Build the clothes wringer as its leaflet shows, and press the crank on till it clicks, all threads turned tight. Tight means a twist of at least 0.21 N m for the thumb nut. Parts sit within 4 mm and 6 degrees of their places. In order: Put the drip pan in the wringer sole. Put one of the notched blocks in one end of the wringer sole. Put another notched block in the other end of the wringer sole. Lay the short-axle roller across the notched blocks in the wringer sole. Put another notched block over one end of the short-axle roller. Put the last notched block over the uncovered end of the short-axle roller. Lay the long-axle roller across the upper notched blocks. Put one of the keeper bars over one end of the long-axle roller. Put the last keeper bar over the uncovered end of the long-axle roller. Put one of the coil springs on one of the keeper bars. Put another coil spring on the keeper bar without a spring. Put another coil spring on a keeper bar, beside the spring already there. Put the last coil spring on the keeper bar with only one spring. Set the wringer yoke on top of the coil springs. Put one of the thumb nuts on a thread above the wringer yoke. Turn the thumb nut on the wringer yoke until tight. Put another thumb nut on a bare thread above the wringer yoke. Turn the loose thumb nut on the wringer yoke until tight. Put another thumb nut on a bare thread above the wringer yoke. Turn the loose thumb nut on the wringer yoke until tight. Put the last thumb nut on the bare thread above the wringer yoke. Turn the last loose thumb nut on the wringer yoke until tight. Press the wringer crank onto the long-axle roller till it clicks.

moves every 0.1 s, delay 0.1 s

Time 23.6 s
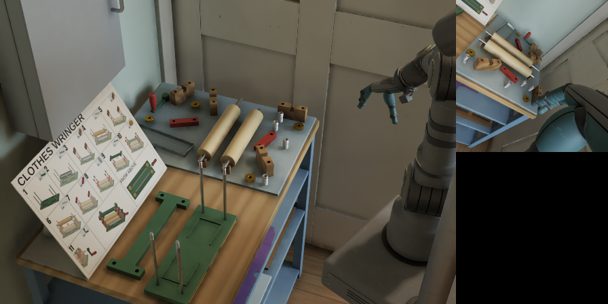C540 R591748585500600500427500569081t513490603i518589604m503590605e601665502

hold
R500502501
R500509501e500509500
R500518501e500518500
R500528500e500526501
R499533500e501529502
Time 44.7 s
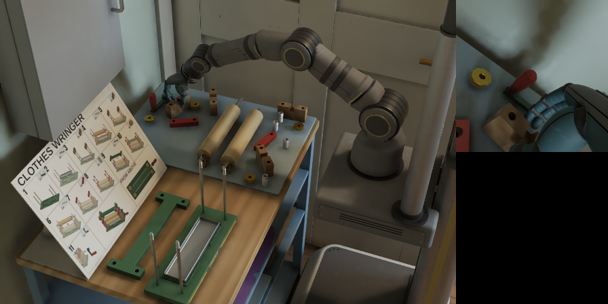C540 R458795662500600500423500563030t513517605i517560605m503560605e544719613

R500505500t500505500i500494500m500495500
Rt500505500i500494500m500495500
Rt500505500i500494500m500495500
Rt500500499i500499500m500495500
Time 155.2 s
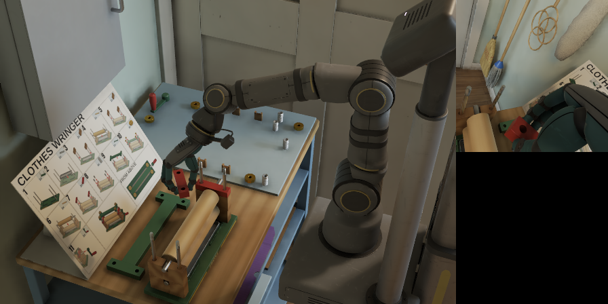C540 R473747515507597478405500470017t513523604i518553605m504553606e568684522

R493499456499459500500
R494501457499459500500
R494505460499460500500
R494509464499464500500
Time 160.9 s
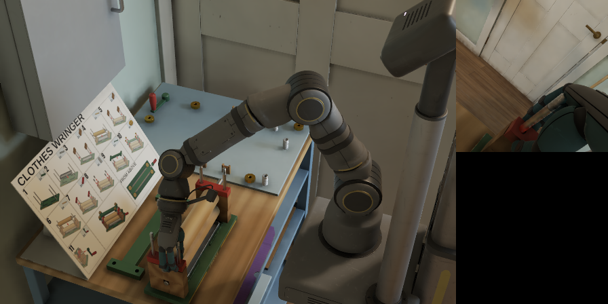C540 R470777490512599492463497407020t513521604i518554605m504554606e538692524

R503453503t500495500i500506500m500507500
R507443507500499500500t500496500
R514444515t500498500
R523453523500499501500i500502500
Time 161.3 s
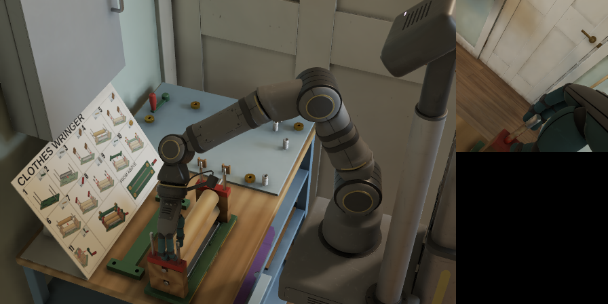C540 R470765490511599492463497407029t513517604i518559605m504560606e544690524

R533471534500499501500
R541489542501498501500
R546505550501497501500
R548516555501497501500
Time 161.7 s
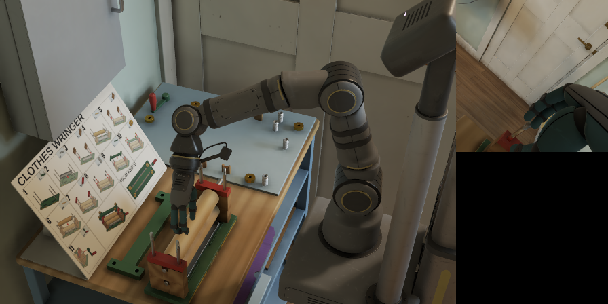C540 R479753498510599493465497407031t513517604i518561605m504561606e555686523

R548523558501497502500
R547526559502497502500
R546528561502497502500
R544528562502497501500
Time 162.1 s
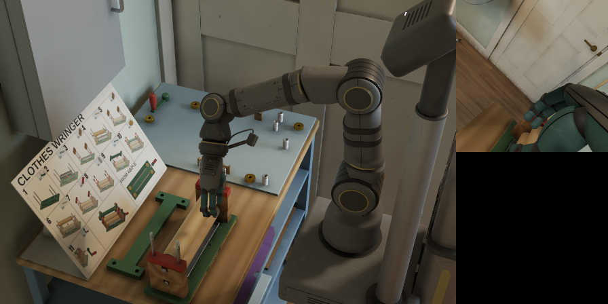C540 R493759515507600494467497406031t513517604i518561605m504561606e565685523

R541529564502497501500
R539529565502497501500
R536530566502497502500
R534530568502497502500
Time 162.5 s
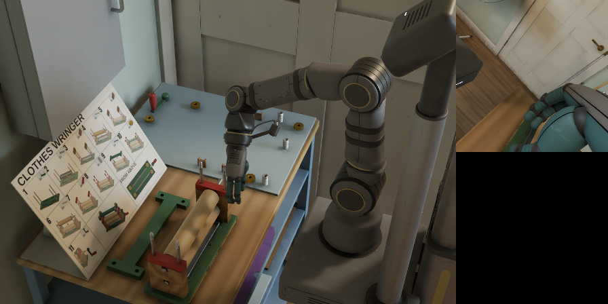C540 R506767534505600496470498405031t513517604i518561605m504561606e566685525

R530530569502497502500
R527531570502497502500
R524532570502497502500
R521534569502497502500
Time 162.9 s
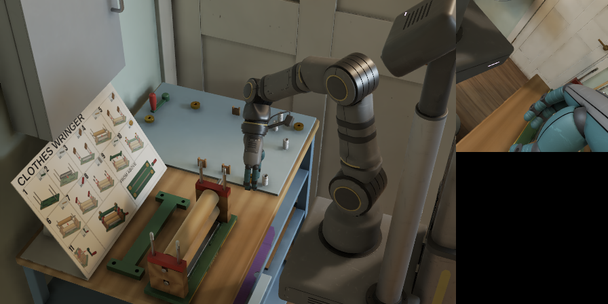C540 R515776554503600497473498404031t513517604i518561605m504561606e559686532

R517535562502497502500
R513534554
R509530539502498501500
R506524527
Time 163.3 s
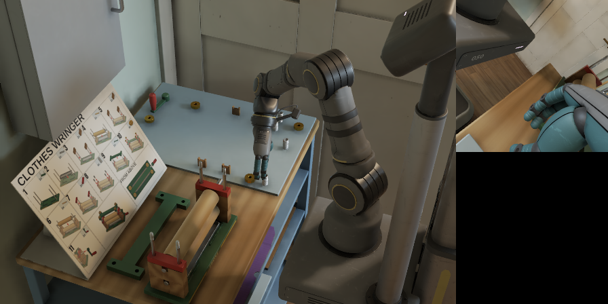C540 R521786574501600498475499403031t513517604i518561605m504561606e549692544

R503516515
hold
hold
hold
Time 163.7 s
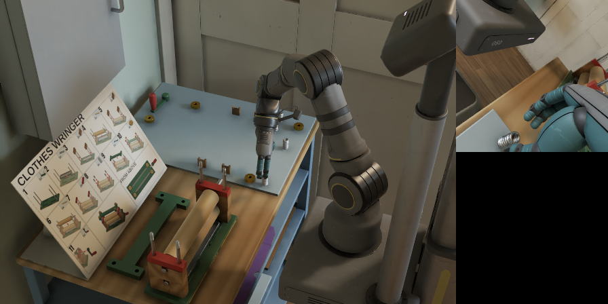C540 R522792581500600500476500403031t513517604i518561605m504561606e546696550

hold
hold
hold
hold
R500500499
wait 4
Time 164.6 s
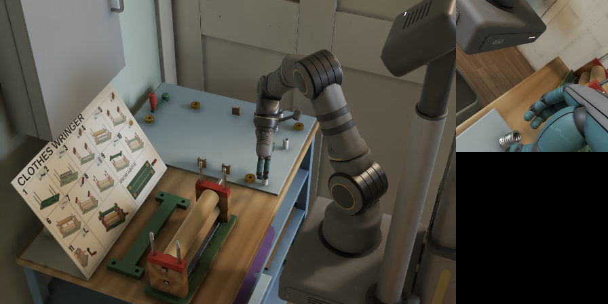C540 R522792580500600500476500403031t513517604i518561605m504561606e546696550

R500502500t500501500i500499500m500499499
R500506500t500505499i500498500m500498499
R499511500t500502500i500499500m500497500
R499516500t500502500m500499500
R500517500t500506499i500496499m500498499
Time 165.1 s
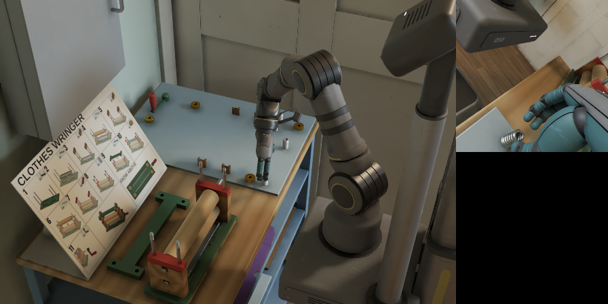C540 R522794580500600500476500403027t513520604i518560605m504559605e546696551

R500515500t500499500i500501500m500499500
Rt500504500i500498500m500498500
R500505500t500498501i500500501m500500501
Rt500502500i500499500
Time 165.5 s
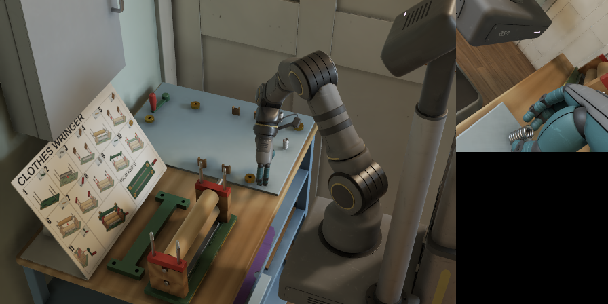C540 R522799580500600500476500403023t513522604i518558605m504557605e544698553

Rt500499500
Rt500499500
hold
Rt500502501i500499501m500497500
Rt500504501i500497501m500495500
Rt500505500i500496500m500495500
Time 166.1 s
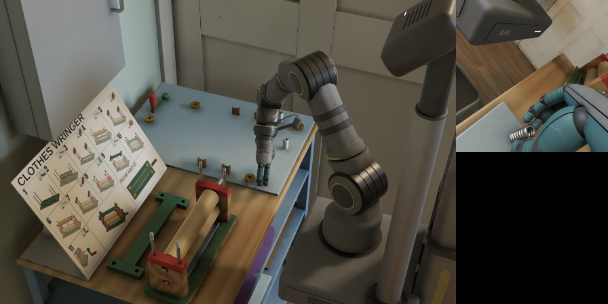C540 R522799580500600500476500403022t513522605i518558605m504557606e544698553

Rt500506500i500494500m500494500
Rt500506500i500494500m500494500
Rt500501500i500494500m500494500
R499500500500499500500t500500499i500494499m500494499
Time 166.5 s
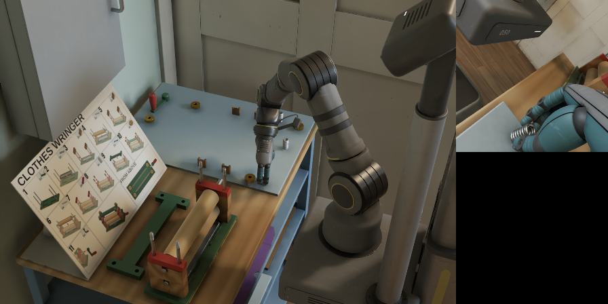C540 R522799580500600500476500403011t513526605i518551606m504550606e544698553

Rt500507498i500497499m500499499
Rt501511498i499497499m500500499
hold
Rt501508498m500499499
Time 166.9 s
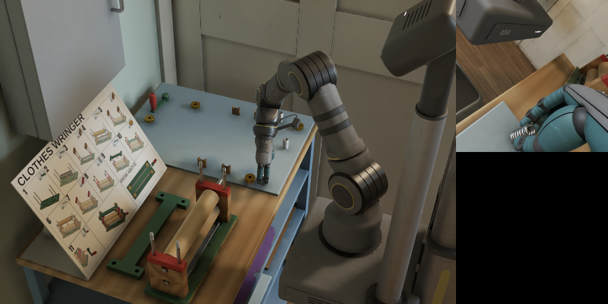C540 R522799580500600500477500403010t513527605i518550606m504549605e544699553

Rm500498499
R500499500
R500496500
R500493500
R500486499
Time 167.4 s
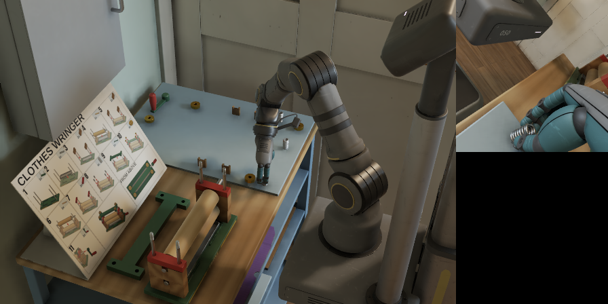C540 R522798580500600500477500403010t513528605i517551606m503549605e544698553

R500478498499501500500
R499469492
R497463484
R495460471500501500500
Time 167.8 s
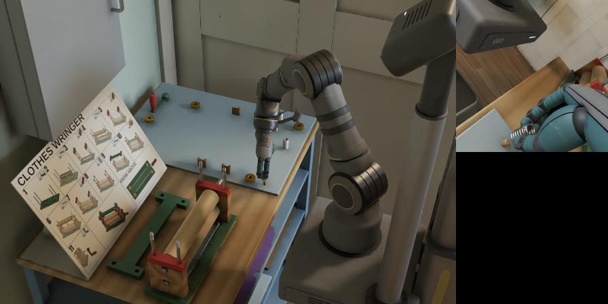C540 R522792579500600500477500403010t513528605i517551606m503549605e546696550

R492460459500502500500
R489463448500503500500
R485466440500503500500
R482469436499503500500
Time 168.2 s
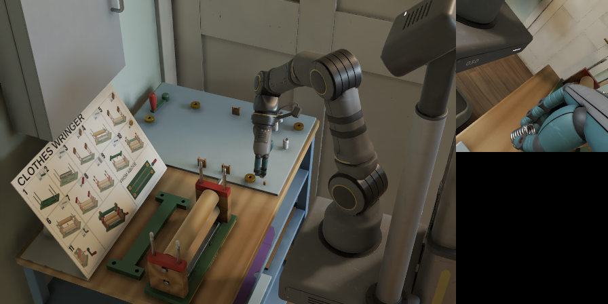C540 R520780567500600500474500403010t513528605i517551606m503549605e554689540

R479471434499503500500
R476472434499503500500t499507498i500495498
R473472435499504500500
R470472436
